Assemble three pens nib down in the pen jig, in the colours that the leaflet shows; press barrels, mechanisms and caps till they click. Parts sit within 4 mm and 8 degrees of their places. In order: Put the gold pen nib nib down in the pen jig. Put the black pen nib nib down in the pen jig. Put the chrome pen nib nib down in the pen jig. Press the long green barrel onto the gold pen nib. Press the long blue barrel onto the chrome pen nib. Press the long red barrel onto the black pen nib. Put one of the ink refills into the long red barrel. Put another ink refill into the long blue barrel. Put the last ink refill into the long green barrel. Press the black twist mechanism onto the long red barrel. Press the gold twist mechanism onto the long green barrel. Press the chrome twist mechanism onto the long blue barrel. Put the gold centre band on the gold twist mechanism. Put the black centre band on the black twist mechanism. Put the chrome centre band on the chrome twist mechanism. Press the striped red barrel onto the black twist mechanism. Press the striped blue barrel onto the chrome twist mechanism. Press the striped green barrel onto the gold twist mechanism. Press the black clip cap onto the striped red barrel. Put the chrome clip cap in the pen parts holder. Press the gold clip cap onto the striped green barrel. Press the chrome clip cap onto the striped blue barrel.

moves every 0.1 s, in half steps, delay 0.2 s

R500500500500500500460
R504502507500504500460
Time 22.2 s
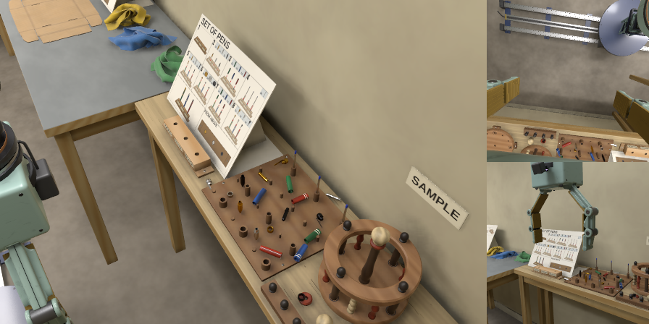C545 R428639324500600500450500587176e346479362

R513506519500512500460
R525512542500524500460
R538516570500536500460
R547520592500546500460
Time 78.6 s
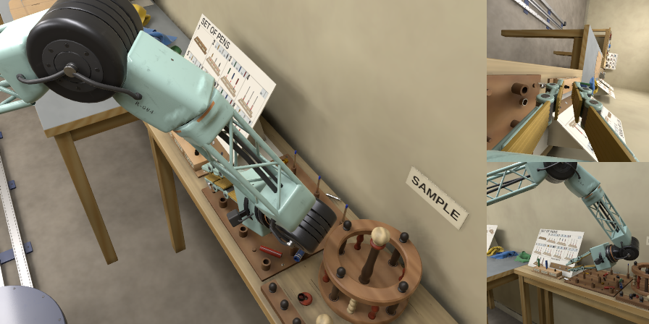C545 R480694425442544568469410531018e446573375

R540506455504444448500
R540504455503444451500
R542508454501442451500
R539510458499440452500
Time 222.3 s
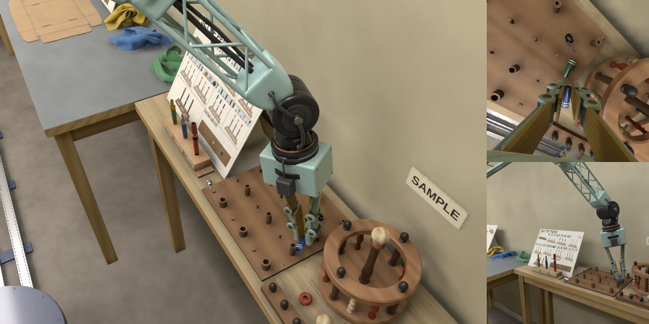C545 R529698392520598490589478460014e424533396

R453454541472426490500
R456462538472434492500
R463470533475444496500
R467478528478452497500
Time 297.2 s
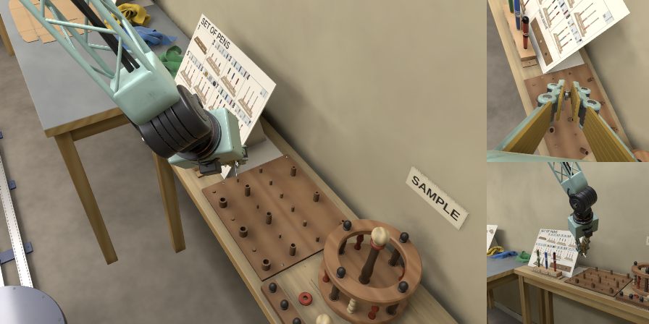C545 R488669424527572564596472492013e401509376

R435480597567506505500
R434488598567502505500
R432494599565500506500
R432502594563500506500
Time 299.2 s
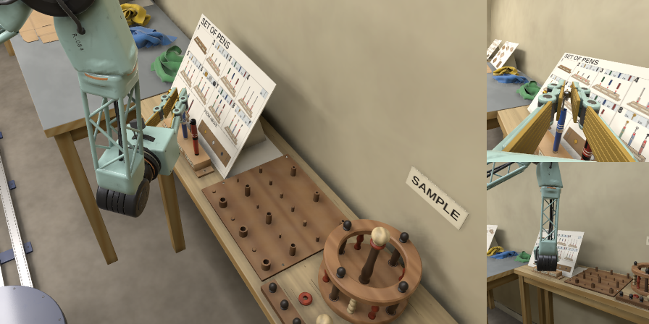C545 R453673474520501598598493480013e438554391

R500518500
R500510500
hold
hold
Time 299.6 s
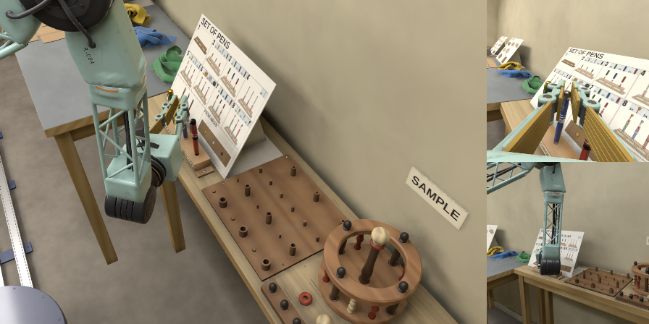C545 R453678474519501598598492481013e440558392

hold
R500502500
R500506500
R502508499
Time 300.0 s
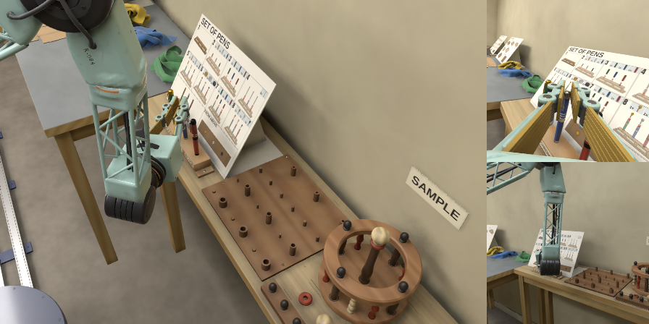C545 R453678474519502598598492481013e440558392

R502508499
R500510500
R501512502
hold
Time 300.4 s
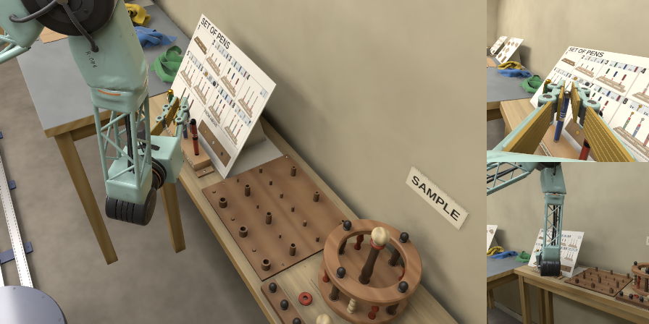C545 R453678474519501598598492481013e441560392

hold
hold
hold
R500506500
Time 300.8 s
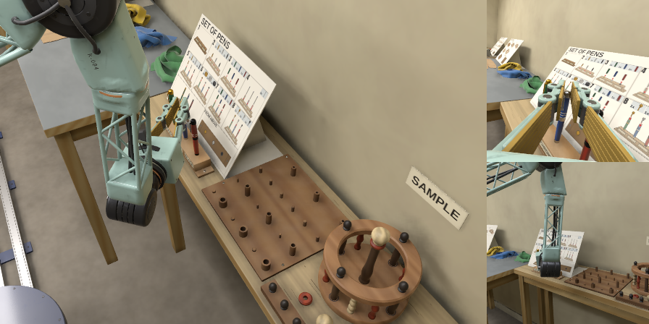C545 R453679475519500598598492481013e441560392

R500500500
R500496500
R502492499
R502492499
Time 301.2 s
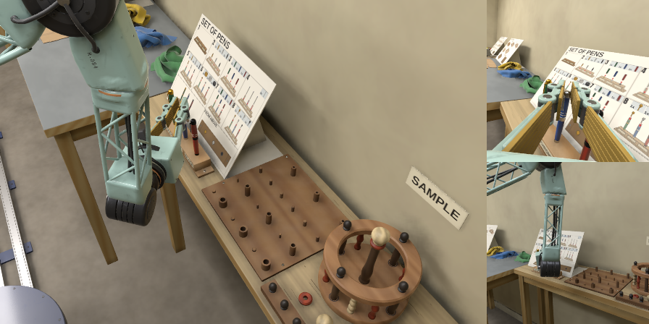C545 R453678475519501598598492481013e440559392

hold
hold
hold
R500502500500500500500
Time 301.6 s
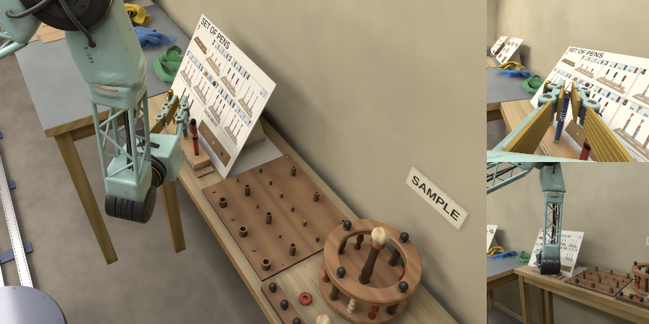C545 R453677475519502598598493481013e439558392

R500506500499500503500
R500506500
R500504500499500503510
R500502500
hold
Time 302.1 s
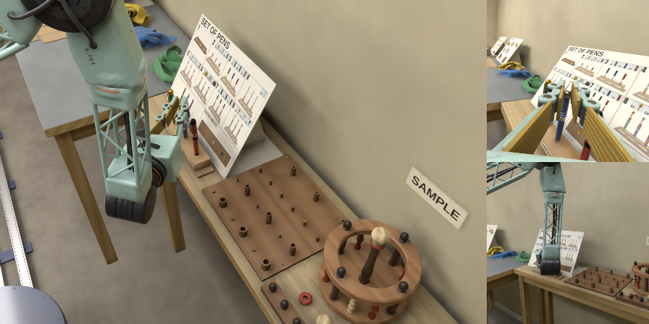C545 R453678475519502598598494481013e440558392

hold
hold
hold
R497498492
R497494484497500499500
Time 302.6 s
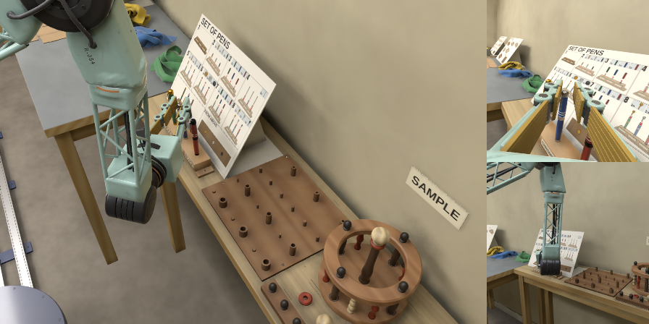C545 R453678475519503598598494481024e440558392

R495484472490500489500
R494478470480498477503
R492474477467494465500
R496476489457490453500
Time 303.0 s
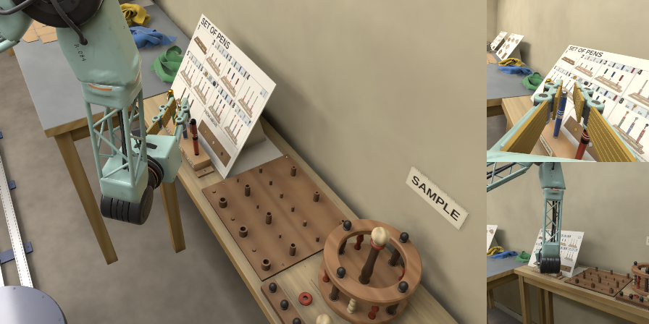C545 R452675470519508598597485482024e436551387

R498478494449484447500
R499482498446482446500
R499486504447478448500
R501490508448474450500
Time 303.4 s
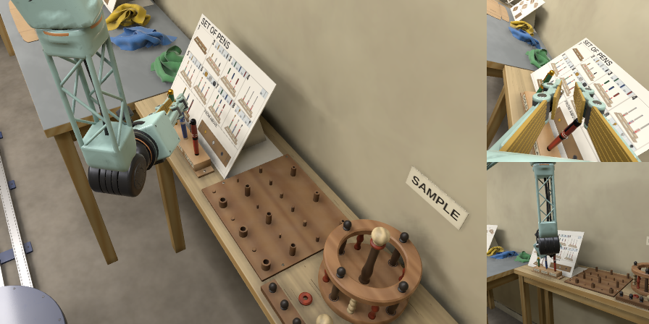C545 R452671468518532593585447502027e419527389

R503492509446468453500
R501494510447466454500
R500496513448462456500
R501498515448458458500
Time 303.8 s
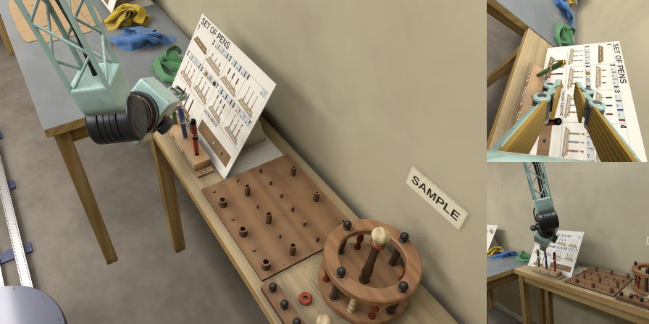C545 R452670470514558580557428541027e401509398

R501498515449456462500
R501500515451454466500
R501502515453454472500
R503502516456456477500
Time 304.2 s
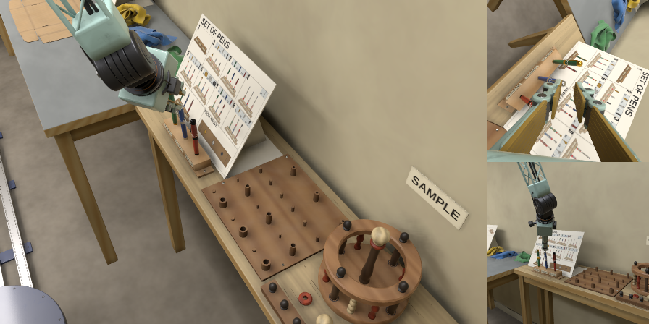C545 R452669472511579561516438577027e387500408

R503504514462458481500
R502504512465458484500
R499506511468458487500
R499506511469460489500
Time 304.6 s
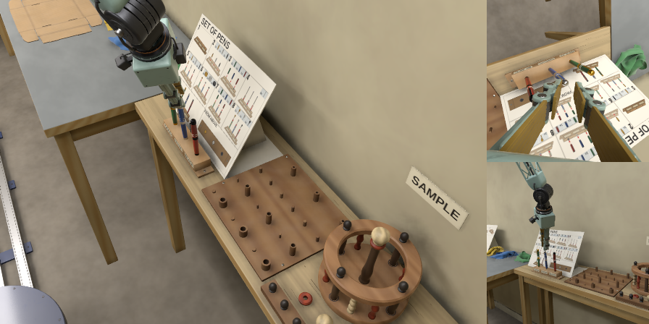C545 R453670475507591541480461590027e381497418

R499508511468458492500
R500508513466452492500
R499510511465450495500
R498510507466454499500
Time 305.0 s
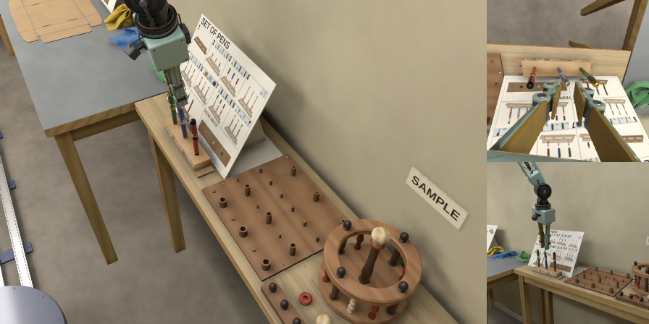C545 R453670478503598521449483584027e380499427

R499510504471460501500
R501508502479472501500
R498506501487484500500
R497502499
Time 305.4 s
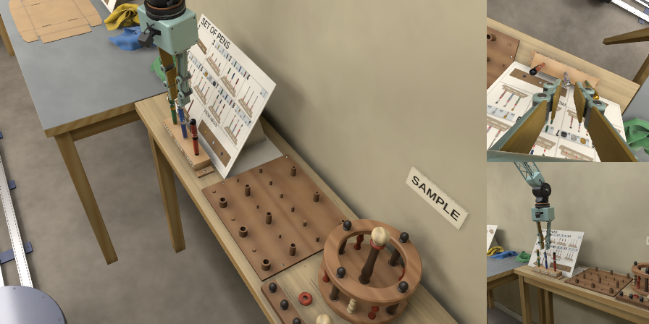C545 R454672479500600503426498567027e381503436

hold
hold
hold
R499510498500496500500
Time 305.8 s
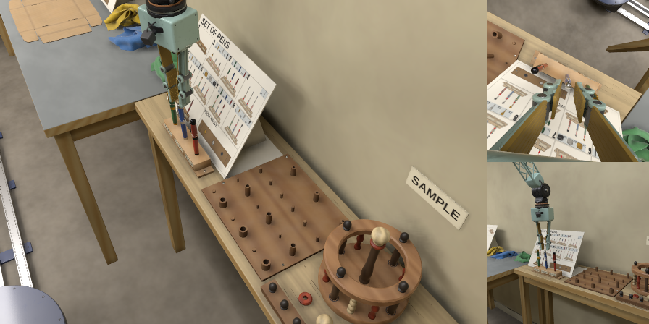C545 R453672479500600500424500565027e381503437

R497520497500494500500
R499526498
R500524500
R500518500
R500512500
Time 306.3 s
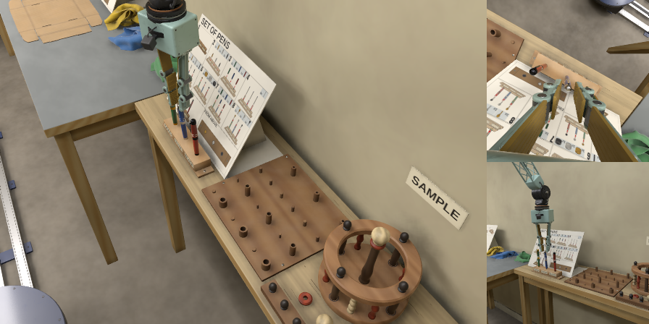C545 R453676478500600500423500563027e383505438

R500504500500500500500
hold
R500500500500500500473
hold
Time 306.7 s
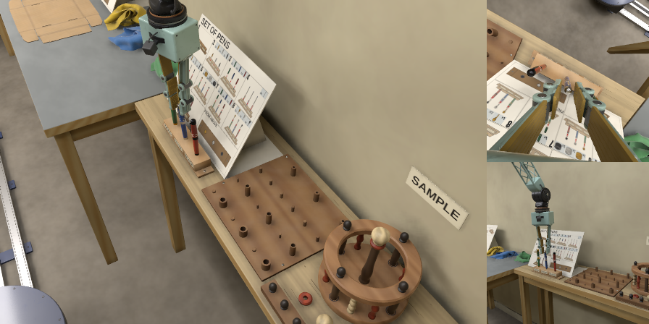C545 R453678478500600500423500563027e384506439

hold
hold
hold
hold
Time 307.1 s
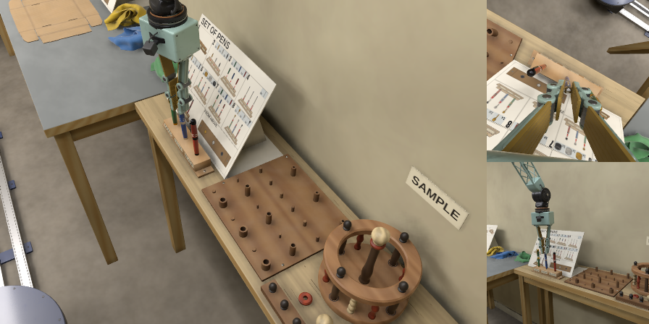C545 R453678478500600500423500563015e384506439

R500500500500504500500
R502498499501510502500
R504498501499518503500
R504498501499526504500
R504500501499534504500
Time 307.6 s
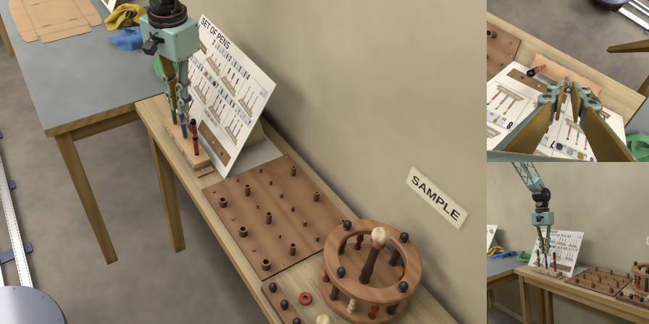C545 R453678478500600500426500567014e385506439

R502500499500540506500
R502502499499530504500
R500504500499516503500
hold
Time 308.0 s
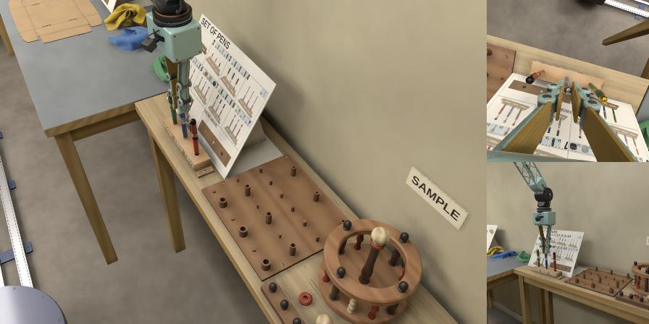C545 R454678478496600500446498584014e387508439

R500500500500502500500
hold
hold
R501500502500500500510
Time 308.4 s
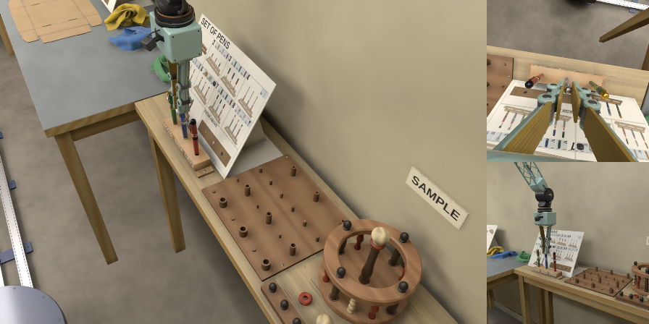C545 R454678478496600500449498586014e387508439

R501500502500500500509
hold
hold
hold
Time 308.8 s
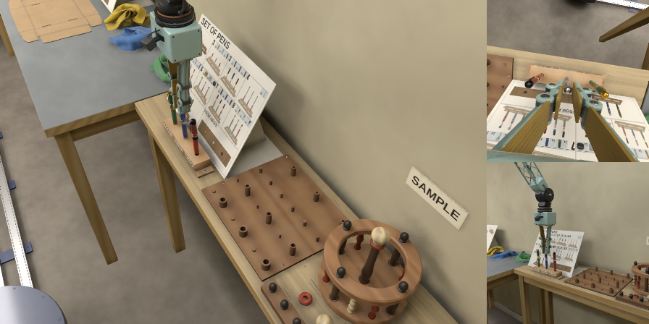C545 R454678479496600500449498586024e387508439

hold
hold
hold
R500492500
